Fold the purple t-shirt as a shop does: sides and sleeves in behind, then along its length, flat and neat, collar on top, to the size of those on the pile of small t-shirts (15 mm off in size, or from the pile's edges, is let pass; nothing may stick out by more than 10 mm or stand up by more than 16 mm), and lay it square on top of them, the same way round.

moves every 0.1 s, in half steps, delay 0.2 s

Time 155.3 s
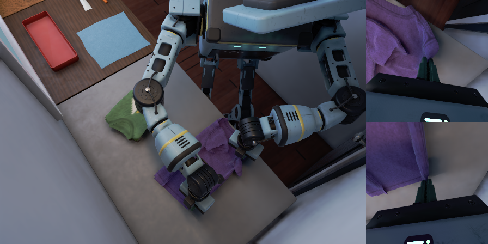C565 R515751286490597479570492429003e477690363 L563748333507600494579491439003e633684354

R482502519493498487500 L482500521490516490500
R482504519494500486500 L479500522489516492500
R483506517494500486500 L479504522490518490500
R482506516494498486500 L481506520490518490500
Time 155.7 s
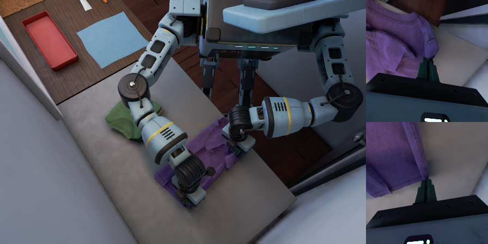C565 R510749290501596474569481431003e465691368 L558747338514598486568480429003e626680354

R480508517496498487500 L481506520491518492500
R482510519496498487500 L481506520490516493500
R483512517494498489500 L482512521491514494500
R485516516496500490500 L482516519491512494500
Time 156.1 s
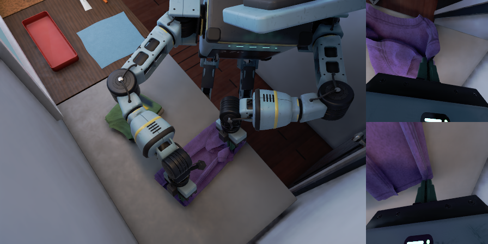C565 R507751294510595470568472432002e456694374 L554747342518596477558471424003e619679355

R487516513497500492500 L486516514493510496500
R492512509 L490512510496508499500
R496508504499500499500 L494506506499504499500
L499502501
